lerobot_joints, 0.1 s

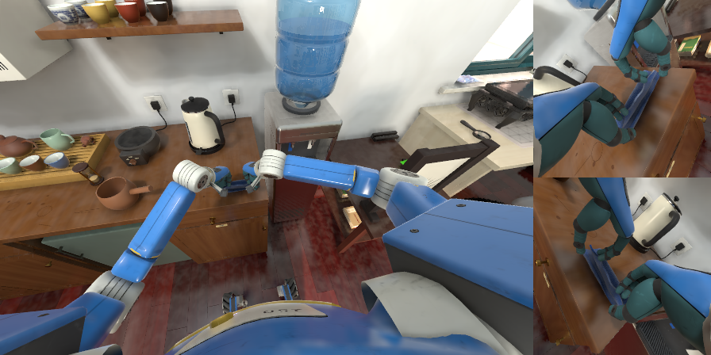R joints 44 41 -59 107 32 -65 48, 548 -45 869, -1 0 -100, 91 41 0, 25, tips 15 27 124, 21 66 125, 4 67 125. L joints 22 21 -28 106 21 -77 15, 550 63 868, -1 0 -100, -90 43 1, 27, tips 15 -26 124, 21 -68 125, 4 -68 125. Torso joints 655. Base. Head -12 52. Camera 128 -15 1439, 61 -12 -78, -20 -98 0
{"right_j1.pos": 43.9, "right_j2.pos": 40.9, "right_j3.pos": -58.9, "right_j4.pos": 106.8, "right_j5.pos": 31.9, "right_j6.pos": -64.9, "right_j7.pos": 47.8, "right_grip.pos": 26, "right_thumb_x.pos": 15.2, "right_thumb_y.pos": 26.8, "right_thumb_z.pos": 124.3, "right_index_x.pos": 21.0, "right_index_y.pos": 66.5, "right_index_z.pos": 125.1, "right_middle_x.pos": 4.0, "right_middle_y.pos": 66.8, "right_middle_z.pos": 125.4, "left_j1.pos": 22.4, "left_j2.pos": 20.7, "left_j3.pos": -28.4, "left_j4.pos": 106.2, "left_j5.pos": 21.5, "left_j6.pos": -77.4, "left_j7.pos": 15.3, "left_grip.pos": 28, "left_thumb_x.pos": 15.4, "left_thumb_y.pos": -25.5, "left_thumb_z.pos": 124.0, "left_index_x.pos": 21.0, "left_index_y.pos": -67.9, "left_index_z.pos": 125.2, "left_middle_x.pos": 4.0, "left_middle_y.pos": -67.6, "left_middle_z.pos": 125.3, "t1.pos": 654.8, "forward.pos": 0.0, "left.pos": 0.0, "turn_left.pos": 0.0, "pan.pos": -11.6, "tilt.pos": 51.5}

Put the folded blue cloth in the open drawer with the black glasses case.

{"right_j1.pos": 45.1, "right_j2.pos": 41.7, "right_j3.pos": -57.7, "right_j4.pos": 108.7, "right_j5.pos": 33.7, "right_j6.pos": -67.0, "right_j7.pos": 47.8, "right_grip.pos": 26, "right_thumb_x.pos": 15.2, "right_thumb_y.pos": 26.9, "right_thumb_z.pos": 124.3, "right_index_x.pos": 21.0, "right_index_y.pos": 66.3, "right_index_z.pos": 125.1, "right_middle_x.pos": 4.0, "right_middle_y.pos": 66.8, "right_middle_z.pos": 125.4, "left_j1.pos": 23.4, "left_j2.pos": 20.7, "left_j3.pos": -27.9, "left_j4.pos": 107.4, "left_j5.pos": 22.0, "left_j6.pos": -79.3, "left_j7.pos": 15.7, "left_grip.pos": 72, "left_thumb_x.pos": 15.4, "left_thumb_y.pos": -0.5, "left_thumb_z.pos": 124.0, "left_index_x.pos": 21.0, "left_index_y.pos": -92.9, "left_index_z.pos": 125.2, "left_middle_x.pos": 4.0, "left_middle_y.pos": -88.6, "left_middle_z.pos": 125.3, "t1.pos": 654.9, "forward.pos": 0.0, "left.pos": -0.1, "turn_left.pos": 0.0, "pan.pos": -11.5, "tilt.pos": 51.5}
